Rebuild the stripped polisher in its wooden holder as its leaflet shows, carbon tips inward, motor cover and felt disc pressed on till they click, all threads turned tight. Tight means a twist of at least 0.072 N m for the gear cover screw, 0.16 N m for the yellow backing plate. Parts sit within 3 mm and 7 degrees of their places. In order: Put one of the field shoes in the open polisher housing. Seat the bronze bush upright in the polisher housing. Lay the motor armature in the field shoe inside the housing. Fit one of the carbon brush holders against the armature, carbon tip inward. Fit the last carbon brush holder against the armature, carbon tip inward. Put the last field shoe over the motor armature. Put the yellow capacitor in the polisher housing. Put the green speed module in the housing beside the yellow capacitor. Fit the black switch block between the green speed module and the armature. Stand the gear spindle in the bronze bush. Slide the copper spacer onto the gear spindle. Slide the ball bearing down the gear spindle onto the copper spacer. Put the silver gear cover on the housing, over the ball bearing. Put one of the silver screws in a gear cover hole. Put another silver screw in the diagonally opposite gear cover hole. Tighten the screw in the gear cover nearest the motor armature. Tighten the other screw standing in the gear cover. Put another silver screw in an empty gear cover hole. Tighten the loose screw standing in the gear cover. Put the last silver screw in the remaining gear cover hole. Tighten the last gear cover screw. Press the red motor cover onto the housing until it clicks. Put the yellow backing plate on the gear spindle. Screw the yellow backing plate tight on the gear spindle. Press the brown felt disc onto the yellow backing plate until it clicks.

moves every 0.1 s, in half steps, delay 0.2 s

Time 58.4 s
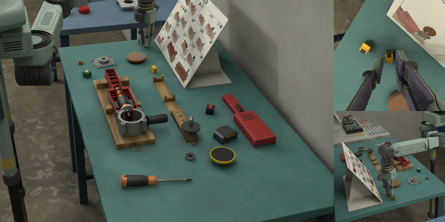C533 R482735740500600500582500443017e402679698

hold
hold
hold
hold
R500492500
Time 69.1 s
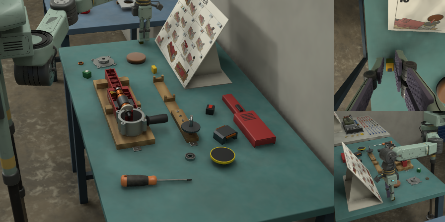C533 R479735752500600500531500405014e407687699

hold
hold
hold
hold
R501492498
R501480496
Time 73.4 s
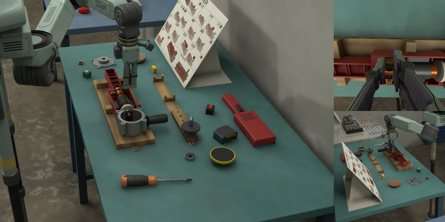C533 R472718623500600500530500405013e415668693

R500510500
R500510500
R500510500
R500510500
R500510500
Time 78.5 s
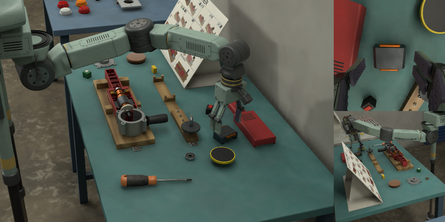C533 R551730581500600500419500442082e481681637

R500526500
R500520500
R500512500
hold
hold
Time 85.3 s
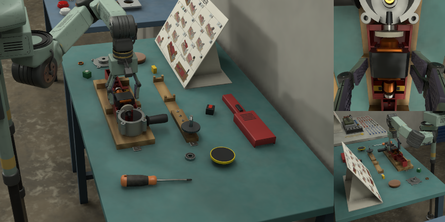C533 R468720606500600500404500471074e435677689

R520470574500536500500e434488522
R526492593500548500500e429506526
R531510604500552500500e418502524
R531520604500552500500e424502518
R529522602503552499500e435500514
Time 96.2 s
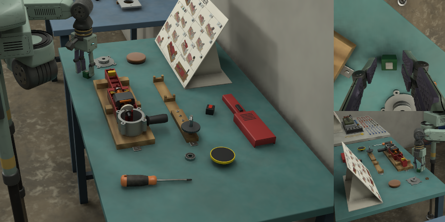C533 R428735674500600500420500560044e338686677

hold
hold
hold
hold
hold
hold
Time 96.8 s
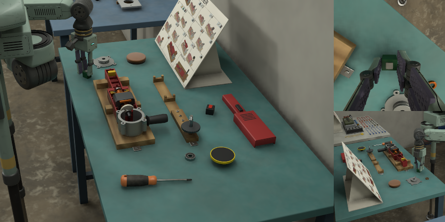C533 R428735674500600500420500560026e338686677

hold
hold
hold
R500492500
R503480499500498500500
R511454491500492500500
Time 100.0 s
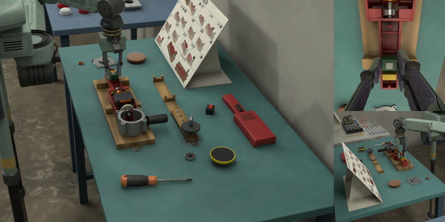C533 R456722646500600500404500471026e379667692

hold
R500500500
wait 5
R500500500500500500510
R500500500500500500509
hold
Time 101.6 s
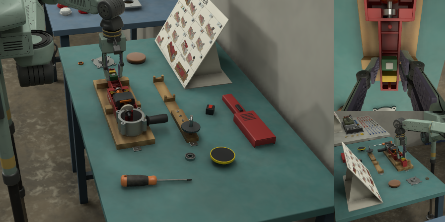C533 R456722646500600500404500471035e379667692

R550464483500512500509
R579478474500518500500e603494510
R596494469500522500500e629514513
R606510466500524500500e635518505
R606516466500524500500
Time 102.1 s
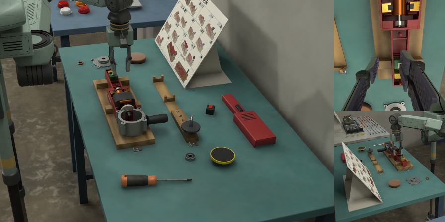C533 R465715643500600500402500478039e391664693

R606518466501526498500
R605520468499526497500
R606522466499526497500
R606520466499524497500
R606520466501524498500
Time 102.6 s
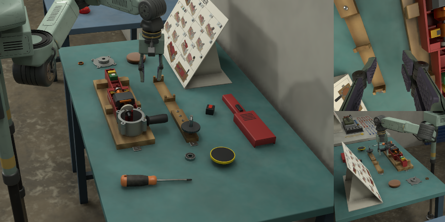C533 R492718634499600500400499500044e423667690

R605520468499524497500
R606520466499526497500
R602520468499524497500
R601520470502524497500
R591518473502522497500
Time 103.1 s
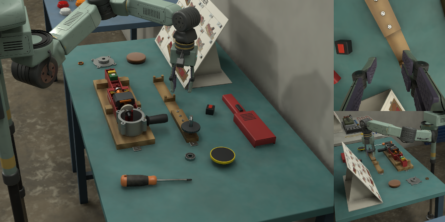C533 R519723625499600499402499522044e448672679

R574514478499518497500
R552512485499512497500
R528506495
R511502498
hold
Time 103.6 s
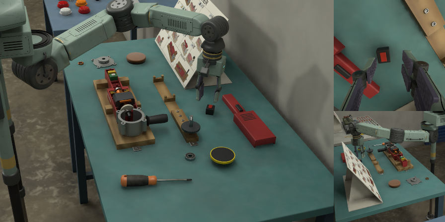C533 R540727618499600500408499539044e464676666

hold
R502510501500486500500
R503522499500476500500
R503530499500476500500
R501530498500484500500
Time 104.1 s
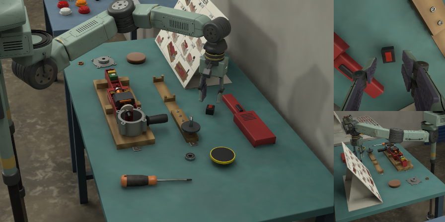C533 R541728618500600500407500536044e465676665

R501526498
R500522500
R500512500
R500504500
hold
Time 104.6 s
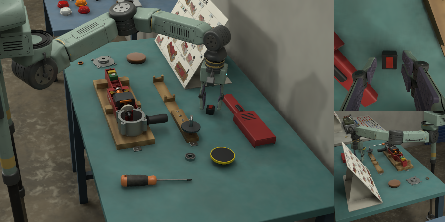C533 R542735618500600500403499525044e466679665

R500500500500500500470
hold
hold
hold
hold
hold
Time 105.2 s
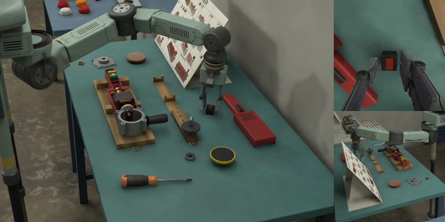C533 R542736618500600500403500525034e466679666

hold
hold
hold
hold
R500492500
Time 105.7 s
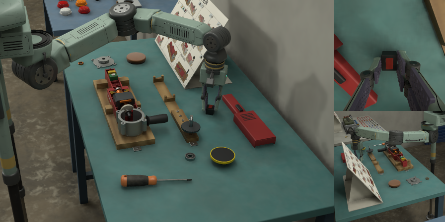C533 R542736618500600500403500525026e466679666

R497482501
R482460505500496500500
R460446509500494500500
R433450517500488500500
R410464521500482500500
R398474525499480502500
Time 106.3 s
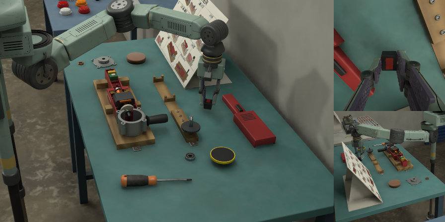C533 R538729619500600500403500523026e463676668

R397476526499480502500
R397478526499480502500
R395478525501480503500
R395478525499480504500
R397478524499482504500
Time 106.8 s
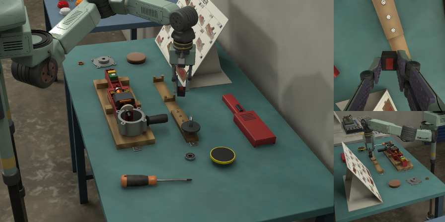C533 R514721625502600500400502506026e443669682

R395478525499482502500
R398476525499480502500
R395476525499478502500
R395478525501480503500
R394482527501480503500e390498512
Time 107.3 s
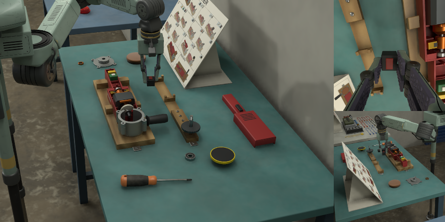C533 R487715631501600500401501489026e419665691

R398488525499482504500e393504507
R419510519499484502500e413518506
R445532513499490502500e441522505
R475536507
R493526503
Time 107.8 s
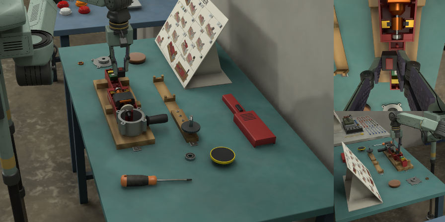C533 R462712637501600500404501473026e392666694

R500512500
R500504500
hold
hold
hold
R500504500
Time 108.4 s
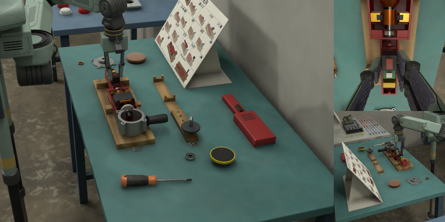C533 R459718638500600500404500471026e389669695

R500506500
R500510500
R500510500
R500512500
R500512500
R500512500
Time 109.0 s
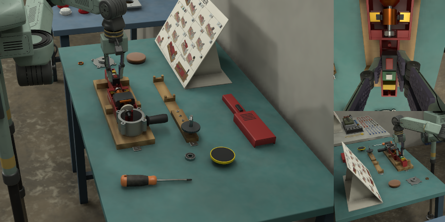C533 R459720638500600500404500471026e389670695

R500510500
R500510500
R500508500
hold
R500500500
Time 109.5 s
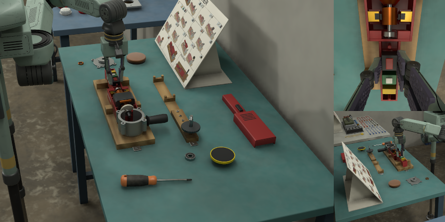C533 R459722638500600500404500471026e389671695

hold
hold
hold
hold
hold
R500500500500500500510
R500500500500500500509
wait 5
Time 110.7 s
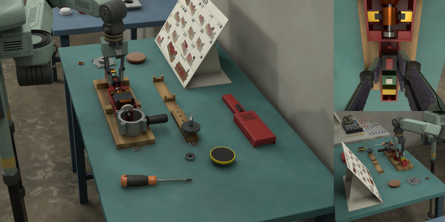C533 R459722638500600500404500471030e389671695

hold
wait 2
R500486500
R502472497
R519460484
R537456467500500500495
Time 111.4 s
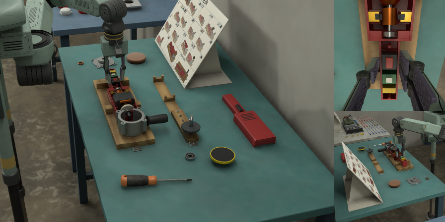C533 R459721638500600500404500471035e389670695

R559464449
R572478438e617480485
R579488431e631496483
R583494428e638514479
R580498429e625508467
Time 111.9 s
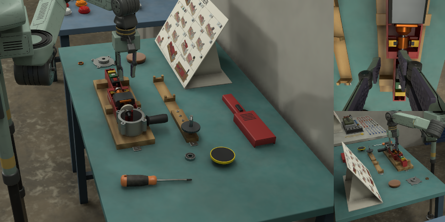C533 R471712627500600500404500471030e406662692

R580500429
R580502429e604502450
R582502430e606518449
R579504431e596516445
R582502430
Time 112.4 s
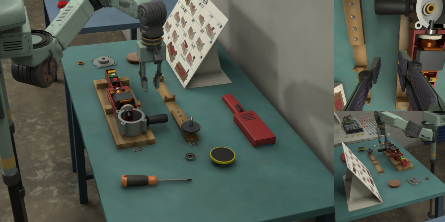C533 R492712609499600500404499471030e437663682

R579502431
R578502432
R575502437
R571502442
R555502455
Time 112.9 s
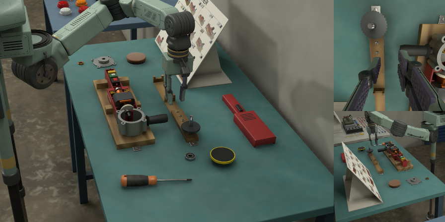C533 R512712590499600500404499471030e459665665

R539502468
R521500483
hold
hold
hold
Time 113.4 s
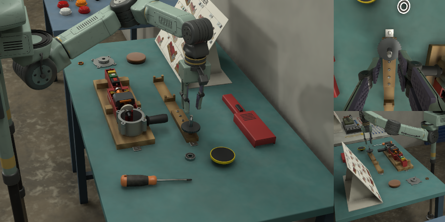C533 R523712581500600500404500471030e469665652

hold
R501518498
R501534498
R501542498
R501538498
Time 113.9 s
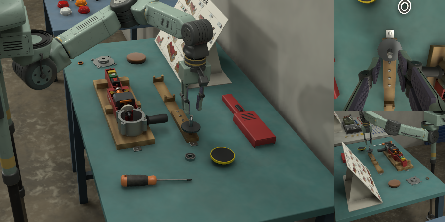C533 R523715581500600500404500471030e469666653

R500536500
R500534500
R500526500
R500520500
hold
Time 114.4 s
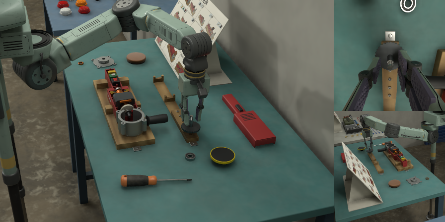C533 R523724581500600500404500471030e470670654

R500504500
hold
R500500500500500500470
hold
hold
hold
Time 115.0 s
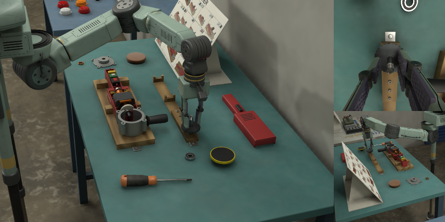C533 R523726581500600500404500471027e471671654

hold
hold
hold
hold
hold
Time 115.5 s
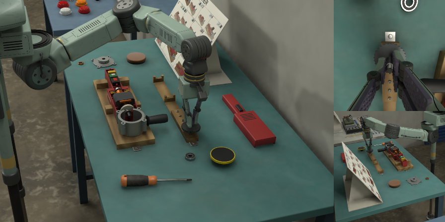C533 R523726581500600500404500471010e471671654

hold
R500482500
R497462501
R483442500
R466434501500502500500
R445430499
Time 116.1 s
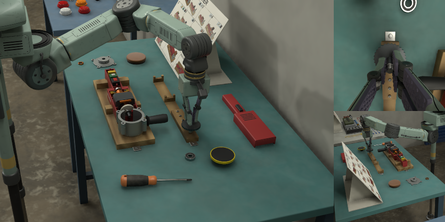C533 R523723581500600500404500471009e470670654

R428432499500504500500
R417444501
R410456501501504503500
R402470501501506503500e482508529
R400482501e487520530
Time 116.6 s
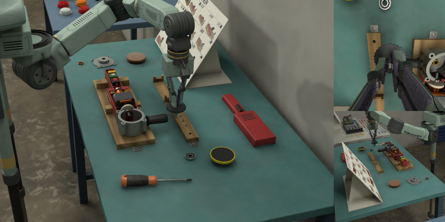C533 R508706581501600500404501473009e463661658

R400492501501504503500
R402500501501504503500
R422516500
R448534501499502502500
R476542500
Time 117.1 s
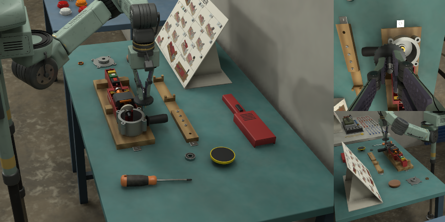C533 R483702581501600500403501477009e457661666

R493538500
R498534499
R500530500
R500518500
hold
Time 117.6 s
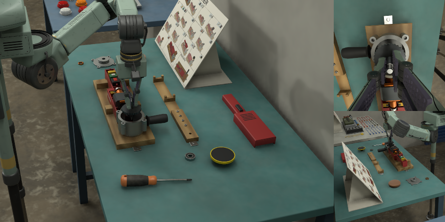C533 R476711582500600500402500478009e456664669

hold
hold
R500498500500502500500
R500502500500504500500
R500504500500504500500
R497508501
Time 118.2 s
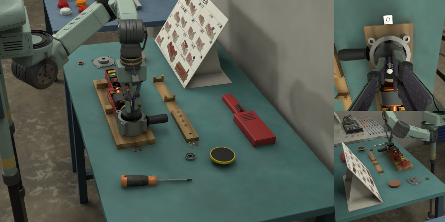C533 R476714582500600500402500478009e456665669

R498510499
R500510500
R500510500
R500510500
R500510500
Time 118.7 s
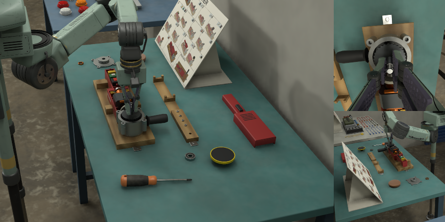C533 R476716581500600500402500480009e457667669

R500508500
R500506500
hold
R500498500
hold
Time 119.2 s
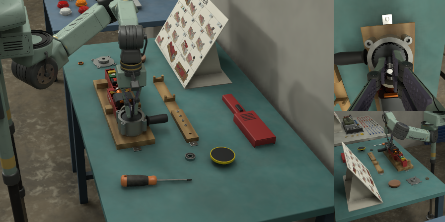C533 R476719582500600500402500480009e457667670

hold
hold
hold
hold
R500500500500500500512
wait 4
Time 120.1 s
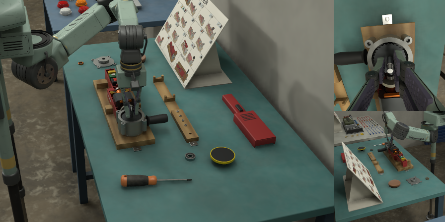C533 R476718582500600500402500480018e457667670

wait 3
R500486500
R500472500
R500460500
R498454503
R493452524
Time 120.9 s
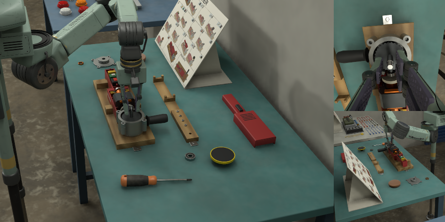C533 R476715582500600500402500480022e457666669

R485458550500500500516
R476478581500498500500
R469498598
R466512606502498501500e405530575
R466514606502498501500e390522568
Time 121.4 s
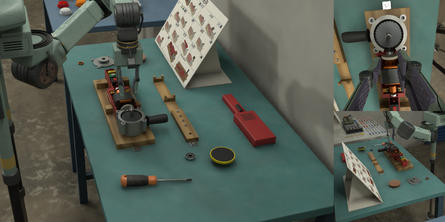C533 R472706594500600499402500479033e449665676

R465514607502498501500e374514559
R467514608502498501500e364510550
R467514608502498501500e357502535
R468514607502496501500e356500523
R466514606e361504511
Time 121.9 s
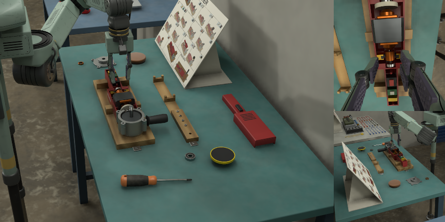C533 R464709621500600499402500478038e419672693

R464514602502498501500e366502498
R458514600502498501500e366498486
R450514601e369500476
R443514597502498501500e371496465
R439516592e383508461
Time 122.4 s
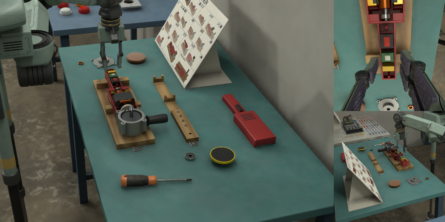C533 R454713648500600499403500476038e383673695

R438522591502496501500e391506454
R442528589e406514457
R441534590e413504450
R442536589503498499500e427514455
R439536589e438528463
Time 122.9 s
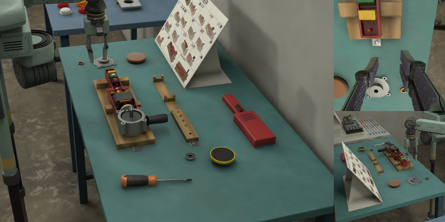C533 R439718672500600499404500474038e353675685

R442536584502498501500e453548477
R443536582e467580492
R451534575500498500500e481610504
R462526559e496600509
R472520544502498501500
